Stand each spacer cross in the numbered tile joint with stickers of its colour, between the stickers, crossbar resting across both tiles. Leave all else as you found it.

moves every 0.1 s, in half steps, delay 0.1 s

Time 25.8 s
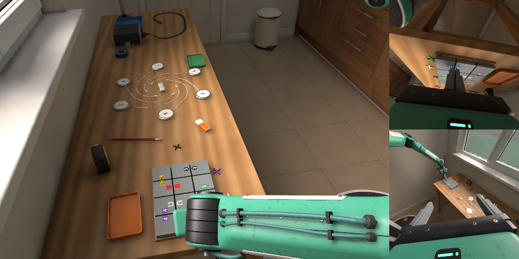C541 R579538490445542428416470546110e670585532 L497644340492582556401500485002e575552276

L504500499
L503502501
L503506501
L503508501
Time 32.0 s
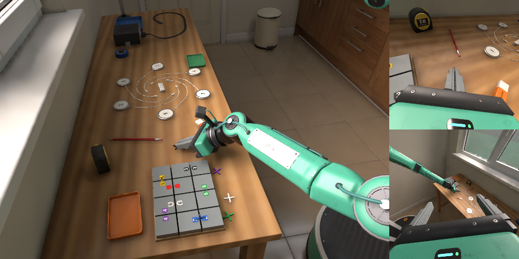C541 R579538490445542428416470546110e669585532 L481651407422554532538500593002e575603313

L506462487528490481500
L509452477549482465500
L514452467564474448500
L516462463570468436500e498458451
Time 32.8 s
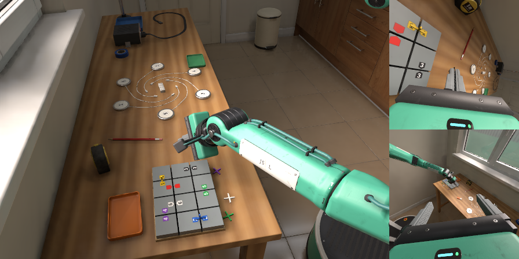C541 R579538490445542428416470546110e670585532 L485638393453570554463429560002e575589296

L518492462537446415500
L519494461528444416500
L518500459519440417500
L518504462513438422500
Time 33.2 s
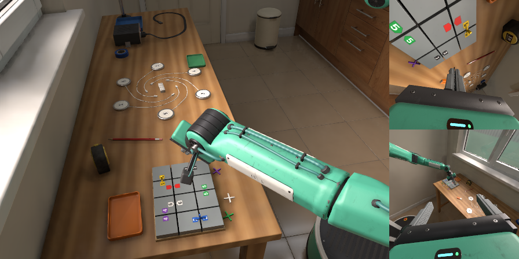C541 R579538490445542428416470546110e669585532 L489637384477580556409462517002e574587295

L517514467506446433500
L512518475500458450500
L508516487498476472500
L506510494498490489500
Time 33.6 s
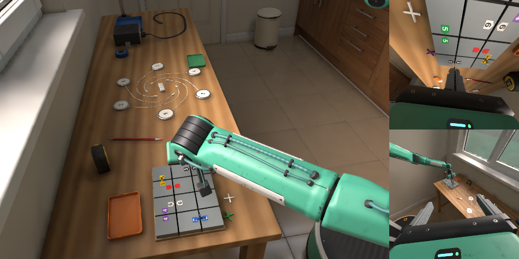C541 R578538490445542428416470546110e670585532 L491641379492584553401499486002e572587297

hold
hold
L503498501
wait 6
L502500499
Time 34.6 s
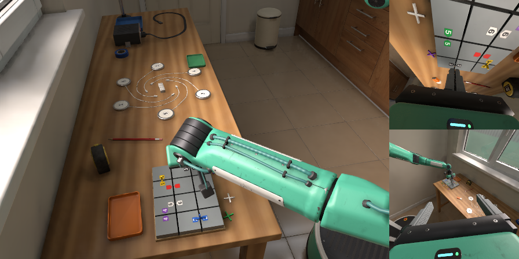C541 R579538490445542428416470546110e670585532 L491642379492585553401500485002e572587298

L503504498
L504506499
L503506501
hold
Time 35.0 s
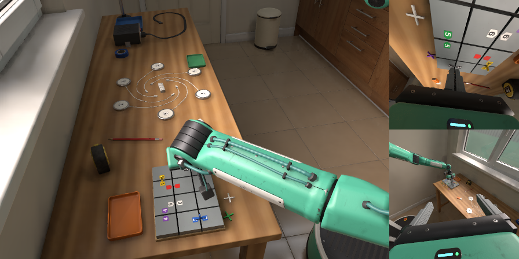C541 R579538490445542428416470546110e670585532 L491644379492585553401500485002e572588298

L502500499
hold
L500498500
L498498501
L500498500
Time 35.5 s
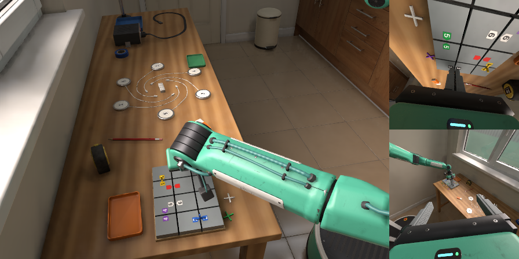C541 R579538490445542428416470546110e670585532 L490644378492585553401500485002e572588298

L502500499
L503502501
L504504499
L504510499
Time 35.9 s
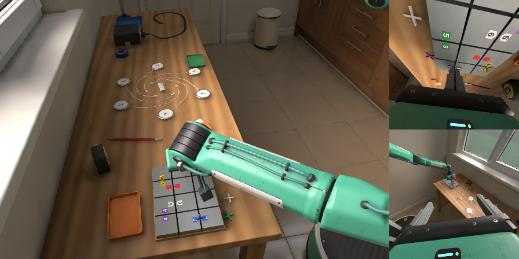C541 R579538490445542428416470546110e670585532 L490644378492585553401500485002e572588298

L503510501
L503506501
L503502501
hold
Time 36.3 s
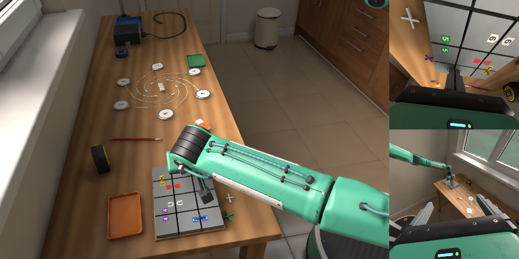C541 R579538490445542428416470546110e670585532 L490647378492585553401500485002e573589299

L503498501
L503498501
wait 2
L503496501500500500512
hold
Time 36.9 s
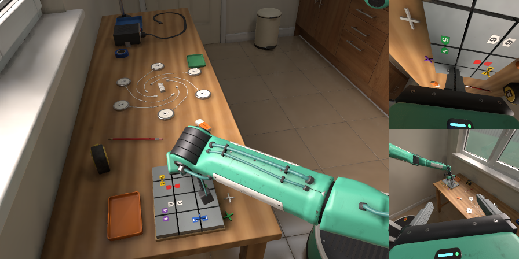C541 R579538490445542428416470546110e670585532 L490647378492585553401500485005e573589299

hold
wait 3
L503490501501500502500
L506480501504502507500
L515472504511504524500
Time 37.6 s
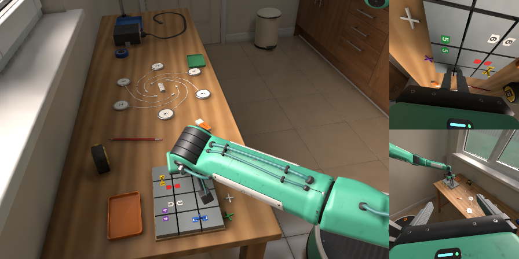C541 R579538490445542428416470546110e670585532 L490646379491584553401499485014e573589298

L524470508515508540500
L530474509511510555500
L532480512505508564500
L532488515495504568500e567522470
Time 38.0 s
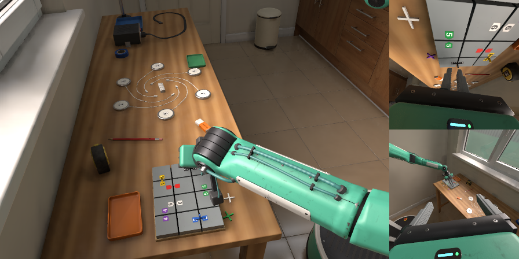C541 R579538490445542428416470546110e670585532 L495641380469573561406468490014e585588286

L533492517485502568500e578560498
L533494517473500564500e596600532
L531494513464494561500e601614557
L529496512455490554500e592606576
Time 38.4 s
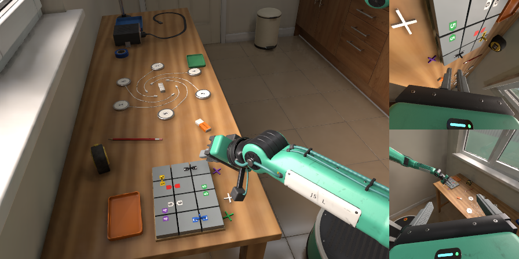C541 R579538490445542428416470546110e669585532 L502639383437558552432427500014e604605290

L529500512446488548500e578592585
L528500513437488540500e565582596
L528502513431486530500e545568595
L528504513427484520500e515548587
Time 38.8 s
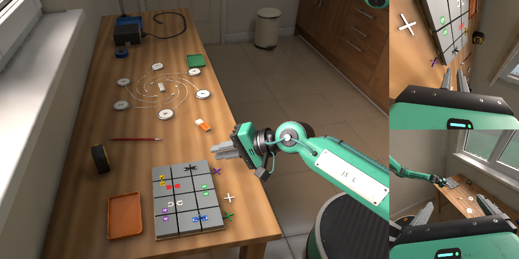C541 R579538490445542428416470546110e669585532 L508639385416549524458414530014e619622308

L528504513425484510500e488534575
L527506511424484498500e470526573
L526508509425484488500e459520576
L524510508428486476500
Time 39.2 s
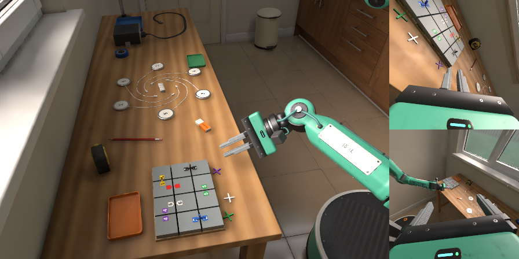C541 R579538491445542428416470546110e669585532 L514641388413548487457440568014e615627323

L523512506433486465500
L517514503443488461500
L510516501456492462500
L502514496474494472500
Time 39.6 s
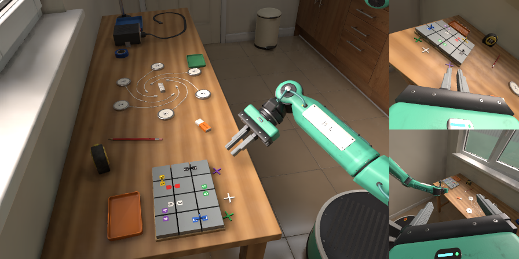C541 R579538491445542428416470546110e669585532 L517644389428554456442488580014e605628336

L498508494
L498502494498500497500
L501500497
hold
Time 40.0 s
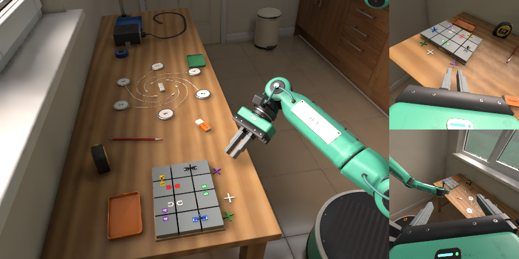C541 R579538491445542428416470546110e670585532 L517646388434556450440500580014e603628338

hold
hold
hold
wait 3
L499500498
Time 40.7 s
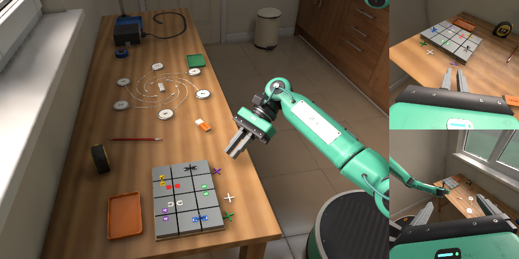C541 R579538491445542428416470546110e670585532 L517646388434556450440500580014e603628338

hold
hold
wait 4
L496502493
L488508486
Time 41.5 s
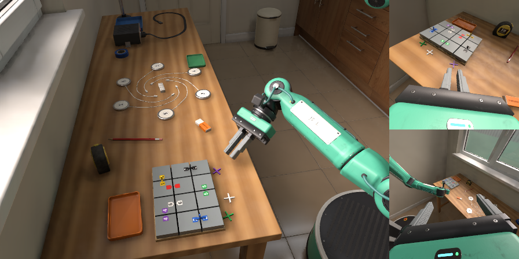C541 R579538491445542428416470546110e669585532 L517646388434556450440500580014e603628338

L481514482
L477516480500498500500
L477518480
L481518482
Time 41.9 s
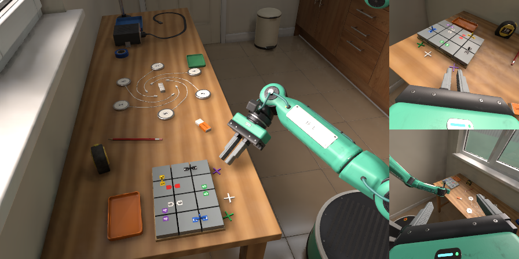C541 R579538491445542428416470546110e669585532 L512649384434556450439500579014e602627336

L487512487
L494508492
L498502497
hold
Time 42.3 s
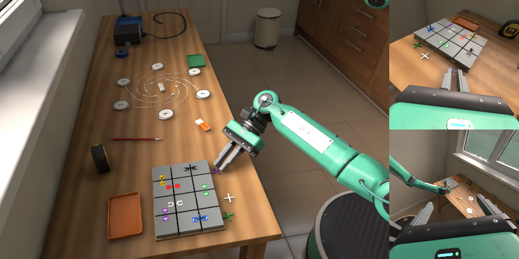C541 R579538491445542428416470546110e669585532 L509652382434556450439500579014e601627335

hold
hold
L502498499500500500486
hold
hold
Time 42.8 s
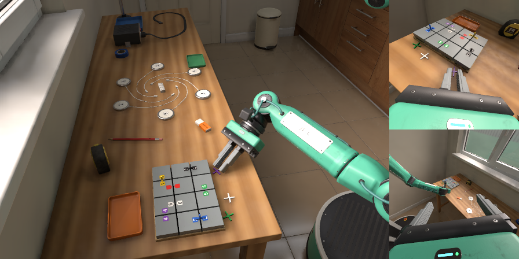C541 R579538491445542428416470546110e669585532 L509652382434556450439500579002e601627335

hold
hold
hold
L506488501501500502500
L506476501507496507500
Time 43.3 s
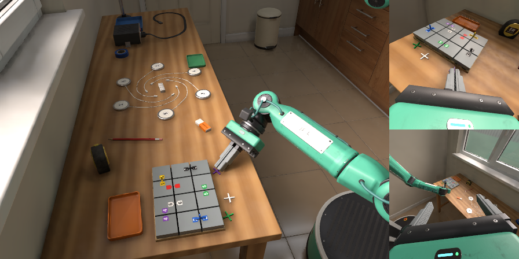C541 R579538491445542428416470546110e669585532 L509652382434556450439500579002e601627335

L499462491523484528500
L489452481541472547500
L479456468561466558500
L469464458576462563500
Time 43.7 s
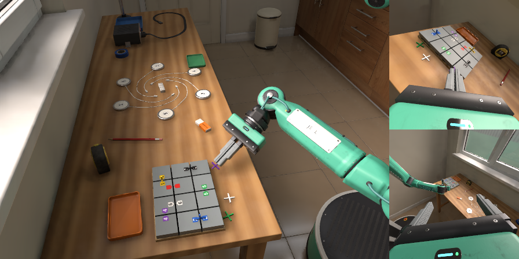C541 R579538491445542428416470546110e669585532 L507643378427550453432459561002e607628334

L462474451583462560500
L459480450588462552500
L459484450594462543500
L459488450595460535500
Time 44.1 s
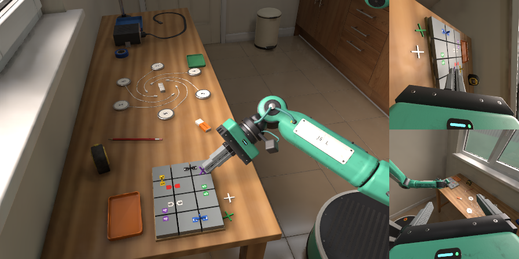C541 R579538491445542428416470546110e669585532 L498638368421548463449414497002e616631335

L459490450596458525500
L457492450598456516500
L457498450595452506500
L458500451590450498500
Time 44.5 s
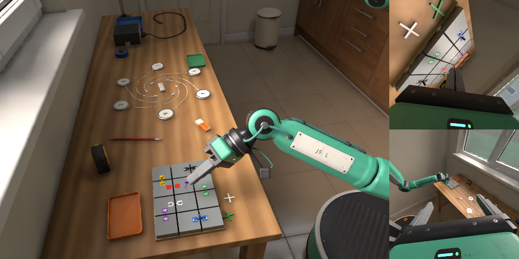C541 R579538491445542428416470546110e669585532 L488637356424561476473438426002e615632347

L460504455583446490500
L464508457575446483500
L469512465559454480500
L478514474543462481500
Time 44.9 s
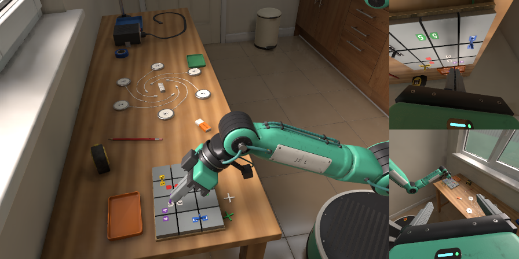C541 R579538491445542428416470546110e669585532 L479640347438578489504489401002e601628360

L489512483524476486500
L497508492508490494500
hold
L502500499500500500500
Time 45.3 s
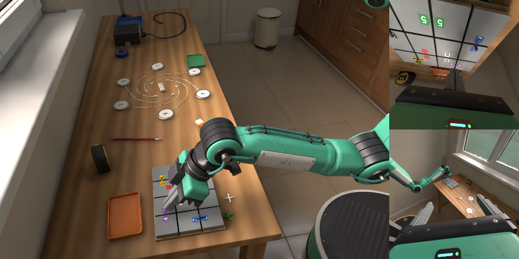C541 R579538490445542428416470546110e670585532 L478642345444583491515500401002e596626363

L502498499
hold
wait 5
L502500499
L502504499
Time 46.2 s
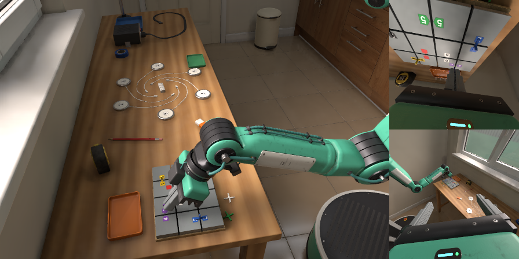C541 R579538491445542428416470546110e670585532 L477642345445583492515500401002e595626363

L501506497
L502506499
L502504499
L503502498
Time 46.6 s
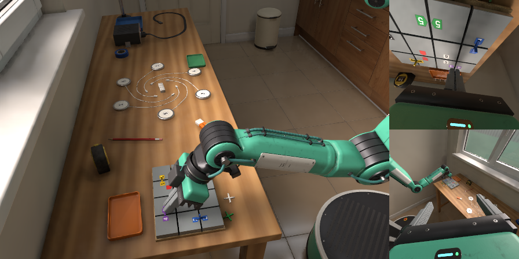C541 R579538490445542428416470546110e670585532 L477644345445583492515500401002e596626363

hold
L502500496
hold
L502498496
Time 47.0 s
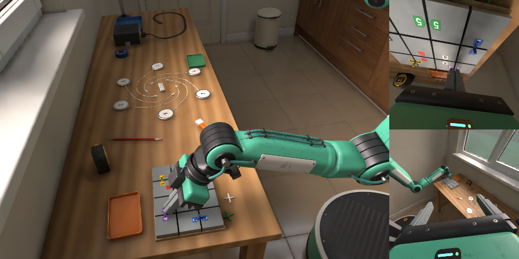C541 R579538490445542428416470546110e670585532 L477644344445583492515500401002e596626362

L503498498
L503500501
L501504502
L501506502
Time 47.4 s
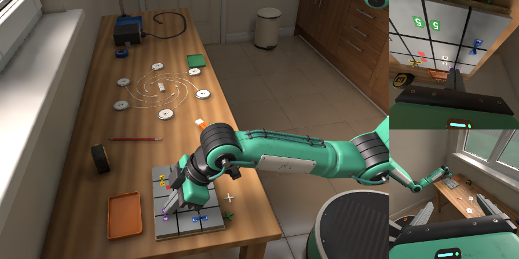C541 R579538490445542428416470546110e670585532 L477645344445583492515500401002e596626362

L502508499
L502508499
L502504499
L503500501
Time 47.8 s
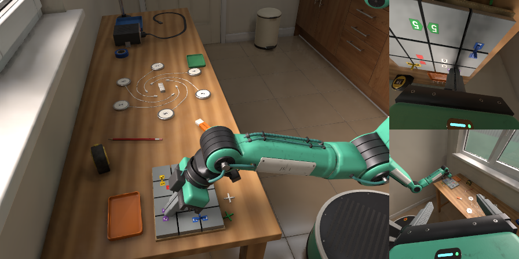C541 R579538491445542428416470546110e670585532 L477647344445583492515500401002e597627362

hold
hold
L502498499500500500512
hold
hold
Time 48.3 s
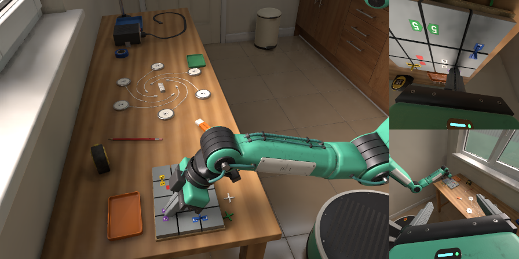C541 R579538490445542428416470546110e670585532 L477647344445583491515500401012e597627362

hold
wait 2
L503490501498502501500
L508480502493508500500
L526470502477530501500
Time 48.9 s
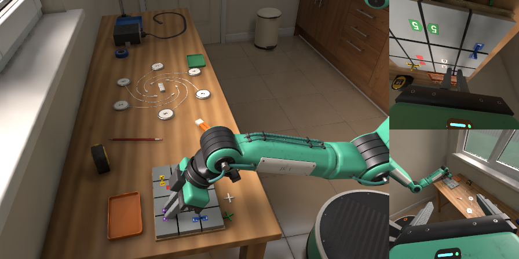C541 R579538490445542428416470546110e670585532 L478646345444583491514499401014e597627362

L544466504460552501500
L557472505445566501500
L560480508434576498500
L564490510428578497500
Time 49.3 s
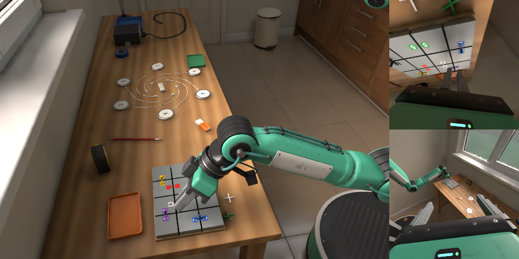C541 R579538490445542428416470546110e670585532 L487640346440579487475466410014e609631344

L564496510427576496500
L563498508425574492500
L560500508424572491500e527468386
L560502508422570487500e516460391
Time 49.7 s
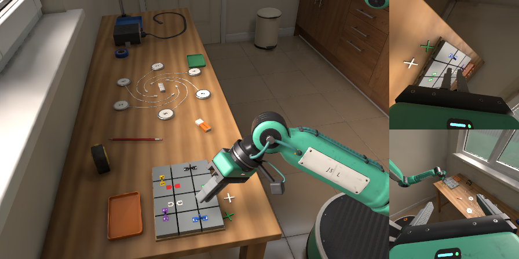C541 R579538490445542428416470546110e669585532 L501639348434572480435431467014e618626319

L559504506421568486500
L558506507421564486500
L555508507421562483500
L552510506419558480500
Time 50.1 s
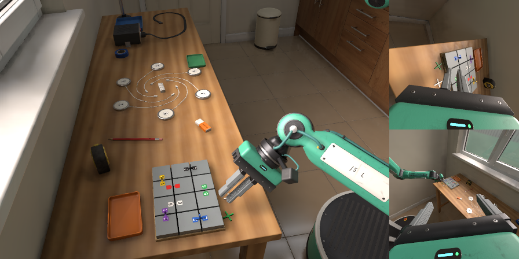C541 R579538490445542428416470546110e669585532 L513640350429565473431442543014e617615297

L548514504421554479500
L536516500429548480500
L524518496443538483500
L511514495466522489500
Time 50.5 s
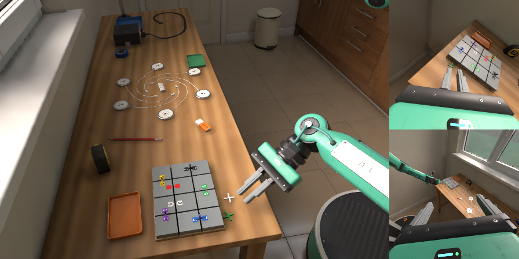C541 R579538490445542428416470546110e669585532 L522644351426558466452489587014e607604288

L502508496487508494500
L499502498497502499500
hold
hold
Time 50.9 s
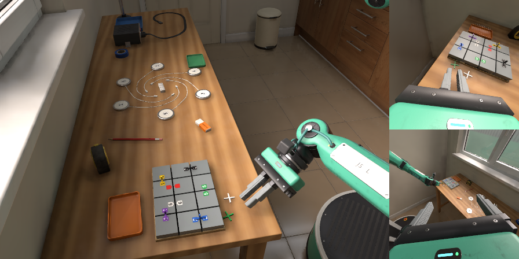C541 R579538490445542428416470546110e669585532 L523646350425557465458500591014e606603287

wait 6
L503498501
hold
hold
L494502499
L487506494
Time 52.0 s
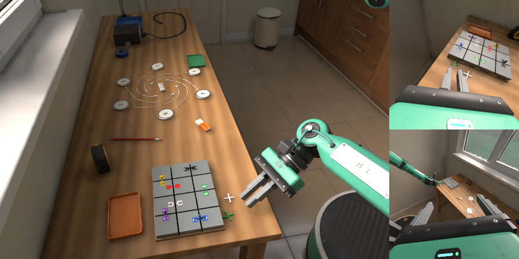C541 R579538490445542428416470546110e669585532 L522646350426557465458500591014e606603288

L480512492
L473516489
L476518490
L479516490
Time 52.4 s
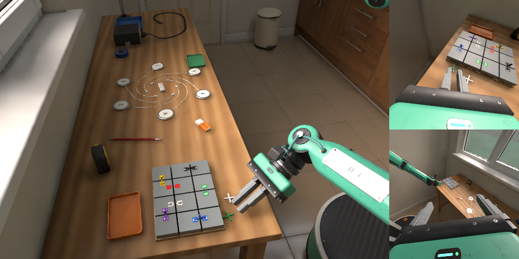C541 R579538490445542428416470546110e669585532 L516650348426557465457500591014e604603288

L487512492
L492506496
hold
hold
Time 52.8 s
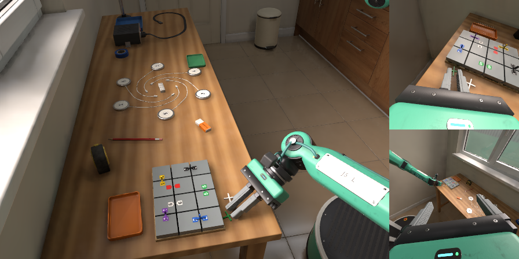C541 R579538490445542428416470546110e669585532 L514652347426557465458500591014e603603289

L503498501
hold
L502498499500500500486
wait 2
L503498501
